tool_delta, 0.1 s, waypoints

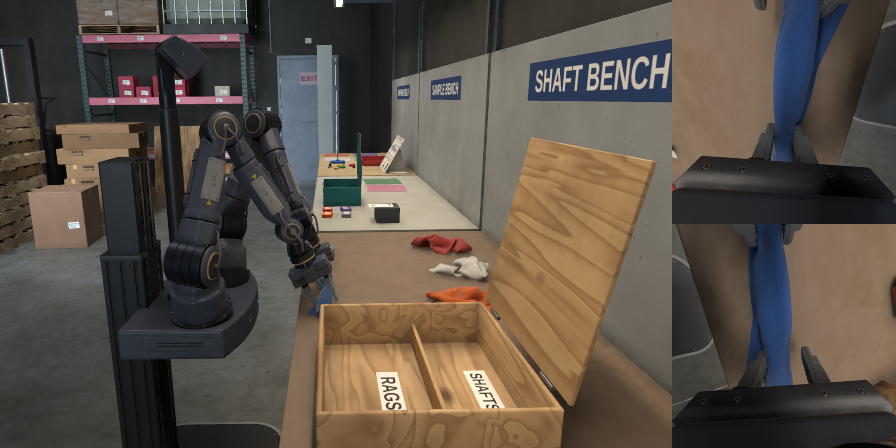R -34 545 1369, 43 90 0, 90 -43 1, 48. L -35 551 1511, 36 93 3, -93 36 0, 26. Base. Camera 1374, 0 23 97, 100 1 0

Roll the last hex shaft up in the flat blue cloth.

R500500501518500500500 L500501497517498500475 B500500500
